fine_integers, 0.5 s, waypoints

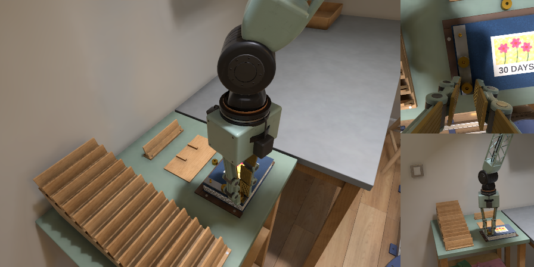R 762 190 66, 0 0 -100, -44 -90 0, 25. Base. Camera 664 544 574, 36 -66 -66, -90 -42 -7
76207,18986,6592,-30589,7083,82,2487,0,0,0

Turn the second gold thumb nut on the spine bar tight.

76193,18997,6591,-31047,4751,90,0,-12,0,1
